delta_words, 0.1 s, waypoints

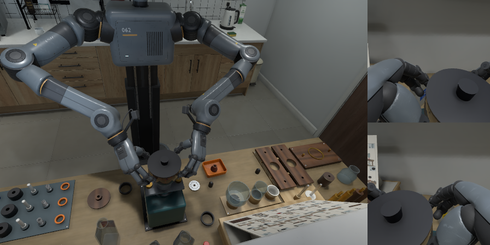R -66 606 415, 60 79 15, 15 8 -99, 69, tips 15 4 124, 28 92 124, 6 86 124, -13 43 58. L 33 606 441, -63 76 -18, -36 -8 93, 70, tips 15 -3 124, 28 -92 125, 6 -87 124, -13 -42 60. Base. Camera 915, 6 68 73, 100 -8 0

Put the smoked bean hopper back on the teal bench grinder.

R right 3 down 7 away 3 tipright 1 close 15t504505501i500496501m500500500r500499501 L left 4 down 9 away 1 tipleft 1 close 14t503496500i499505500m500499500r500500501 B500500500
